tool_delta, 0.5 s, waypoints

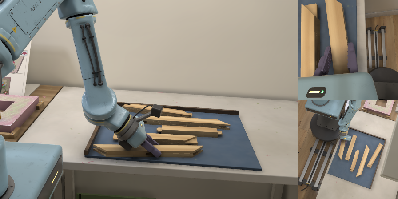R 42 458 889, 76 65 6, 8 -1 -100, 36. Camera 483, 2 33 94, 100 -5 0

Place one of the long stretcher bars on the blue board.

R520474467516500486464
